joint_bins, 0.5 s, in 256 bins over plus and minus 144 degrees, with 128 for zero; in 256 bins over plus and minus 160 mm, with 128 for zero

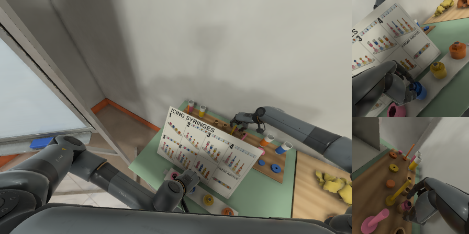R joints 34 64 -55 81 99 -36 -42, 583 -340 60, -1 0 -100, 69 73 0, 19, tips 17 22 124, 26 70 125, 6 44 74, -13 40 66. L joints 42 37 -112 124 -14 -66 89, 248 -57 63, -1 -3 -100, -76 65 -1, 8, tips 16 -30 123, 25 -64 125, 6 -45 64, -14 -43 56. Torso joints 777. Base. Camera 126 4 724, 61 3 -79, 5 -100 0

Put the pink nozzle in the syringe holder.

128 128 128 127 128 128 128 0 129 131 128 128 122 127 128 128 128 128 128 128 128 128 128 129 128 127 128 34 125 139 131 129 116 131 128 128 128 128 128 128 128 128 128 128
